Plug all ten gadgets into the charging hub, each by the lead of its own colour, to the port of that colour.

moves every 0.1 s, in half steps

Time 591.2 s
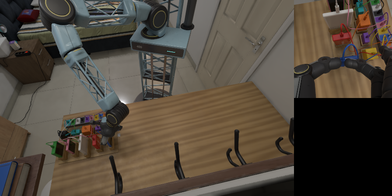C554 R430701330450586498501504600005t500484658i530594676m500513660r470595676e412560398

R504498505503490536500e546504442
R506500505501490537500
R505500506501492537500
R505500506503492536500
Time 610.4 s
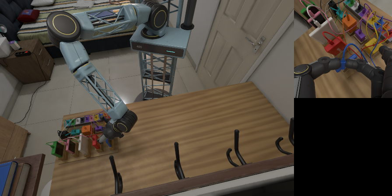C554 R428707333435576507541527587005t500484656i530595676m500513658r470595676e417573388

R502498499516480528500
R501498502518482527500e544514453
R502498499517480525500
R502500499515480526500
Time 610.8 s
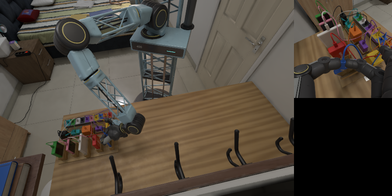C554 R428706332421561505522522595005t500484656i530595676m500513658r470595676e426574378

R503500500515480526500
R503500500515480526500
R500498500515480526500
R500498500515480526500
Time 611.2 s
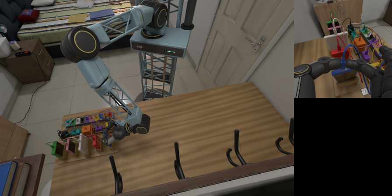C554 R428705332410544497503513599005t500484656i530595676m500513658r470595676e436578369

R503500500518480527500
R503500500518480527500
R501500502514482525500e554518466
R500500500508490514500
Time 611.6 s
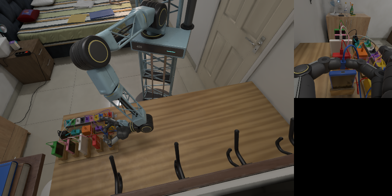C554 R428705332405527487487500599005t500484656i530595676m500513658r470595676e447582362

R500500500504496505500
R498500501
hold
hold
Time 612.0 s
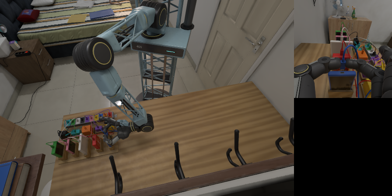C554 R428705332404525486485498599005t500484656i530595676m500513658r470595676e449582361

R497508500498502501500
R496516501
R496518501
R498512501
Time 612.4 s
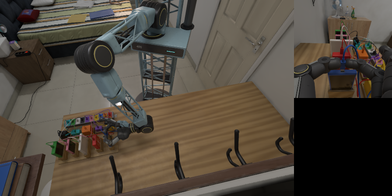C554 R427707332404525487486499599005t500484656i530595676m500513658r470595676e449585361

R500510500
R500506500
R500504500
R500504500
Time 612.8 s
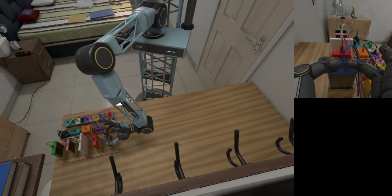C554 R427709332404525487486499599005t500484656i530595676m500513658r470595676e449586360

hold
hold
R498500501
R498498501
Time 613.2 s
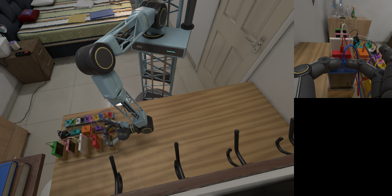C554 R427709332404525487486499599005t500484656i530595676m500513658r470595676e449586360

hold
R498500501
hold
R500502500
R500504500
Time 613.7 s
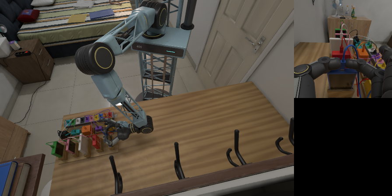C554 R427709332404525487486499599005t500484656i530595676m500513658r470595676e449586360

R500504500
hold
hold
hold
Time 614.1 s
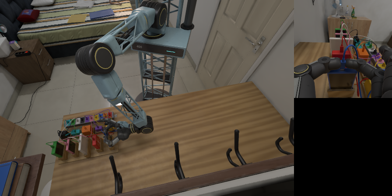C554 R427709332404525487486499599005t500484656i530595676m500513658r470595676e449586360

hold
hold
hold
hold
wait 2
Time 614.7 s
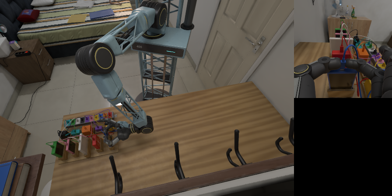C554 R427709332404525487486499599005t500484656i530595676m500513658r470595676e449586360

hold
hold
hold
hold
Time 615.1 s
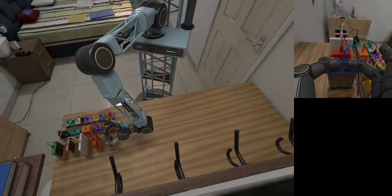C554 R427709332404525487486499599005t500484656i530595676m500513658r470595676e449586360

R500502500
hold
R500498500
R500496500
hold
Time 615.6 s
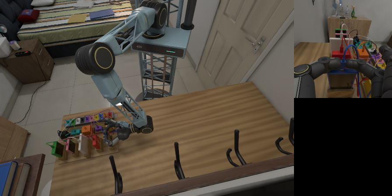C554 R427709332404525487486499599005t500484656i530595676m500513659r470595676e449586360

hold
hold
R501500502503500500500
R501500502506500501500
R500502500
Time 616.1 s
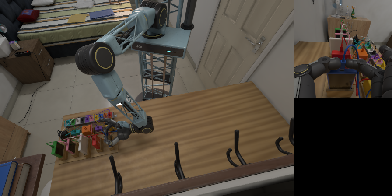C554 R427709332404525487486496599005t500484656i530595676m500513658r470595676e449586360

hold
R498504501
hold
R500504500
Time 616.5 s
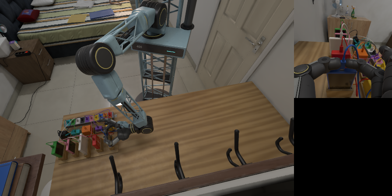C554 R427709332404525487486496599005t500484656i530595676m500513658r470595676e449586360

R500506500
hold
hold
R500508500
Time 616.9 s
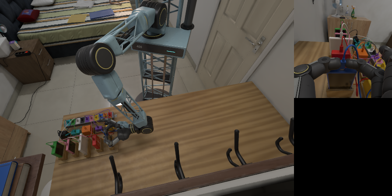C554 R427709332404525487486497599005t500484656i530595676m500513658r470595676e449586360

R500510500
R500514500
R500516500
hold
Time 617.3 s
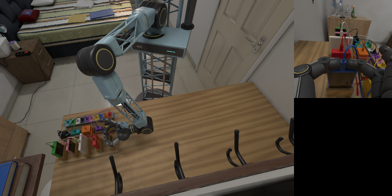C554 R427711332404525487486497599005t500485656i530595676m500513659r470595676e449588360

hold
hold
hold
hold
R501502502t500513493i500508497m500478486r500507496
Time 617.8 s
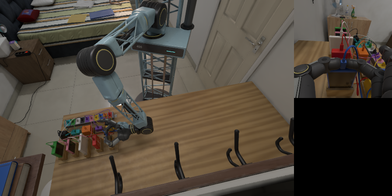C554 R427711332404525487486497599005t500485656i530595676m500513659r470596676e449588360

Rt500502498i500517491m500494496r500517490
R503502500t500494501i500522487m500505501r500523485
Rt500493502m500507501r500520487
Rt500493502i500515489m500508501r500514490
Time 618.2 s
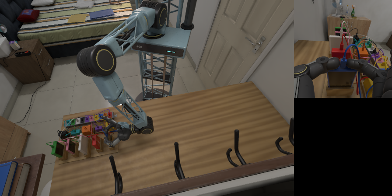C554 R427711332404525487486496599015t500480657i530617664m500518660r470619662e450588360

Rt500496501i500510492r500508493
Rt500499500m500501500
Rm500499500r500502498
Rr500505496
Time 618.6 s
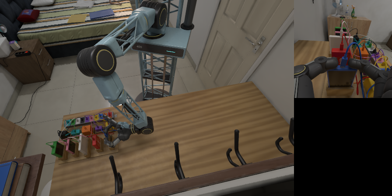C554 R427711332404525487486496599020t500477657i530625657m500521660r470621661e450588360

Rr500505496
hold
hold
hold
R500496503
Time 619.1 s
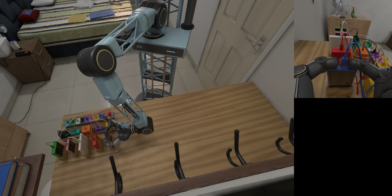C554 R427711332404525487486496599019t500478657i530625657m500520660r470624658e450588360

R498492504
R500488503
R500486503
R500484500
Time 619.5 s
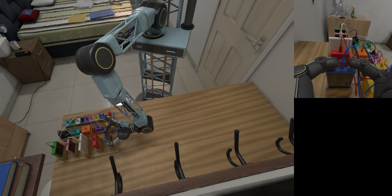C554 R427709333404525487486496599019t500478657i530625657m500520660r470624658e449586360

R500484500
R500488500
R500490500
hold
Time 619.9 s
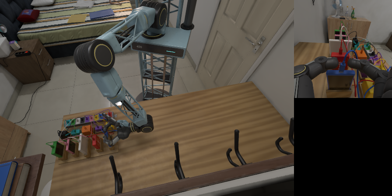C554 R427706332404525487486496599019t500478657i530625657m500520660r470624658e449583361

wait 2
Rt500503500m500497500r500501499
Rt500505500m500495500
hold
Rt500504500m500495500
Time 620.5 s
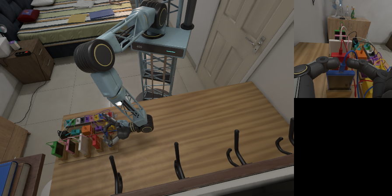C554 R427706332404525487486496599012t500481657i530625657m500516660r470623659e449583361

Rt500503500m500495500
Rt500503500m500495500
Rt500503500m500500501
Rt500502498i500499500m500495497r500501499
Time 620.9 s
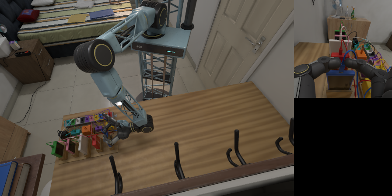C554 R427706332404525487486496599006t500483658i530625657m500513661r470623659e449583361

Rt500507495i500496503m500486491r500498502
Rt500512492i500493506m500478485r500494505
Rt500514492i500492506m500477485r500492507
R500502500t500514492i500494505m500478486r500491507
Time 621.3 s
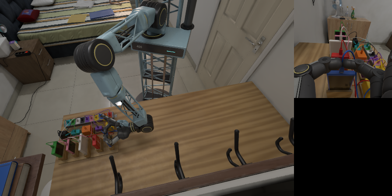C554 R427706332404525487486497599000t500486656i530615665m500508657r470617664e449583361

R499502498t500516491i500495503m500476484r500493505
R499502498t500518489i500498501m500474481r500495504
Ri500498501m500473481r500496502
Rt500518489i500494504r500497502
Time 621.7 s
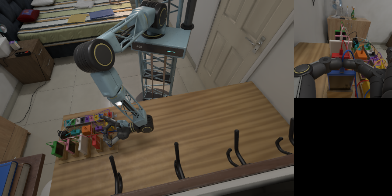C554 R427706332404525487486497599000t500487656i530609669m500508657r470610669e449583361

Ri500493504
R500504500
hold
Rt500518488i500497501m500472480
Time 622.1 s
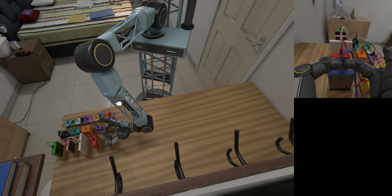C554 R427706332404525487486497599000t500487656i530600674m500508658r470605672e449583361

hold
Ri500496502
R500506500i500496502
R500508500
R500510500
hold
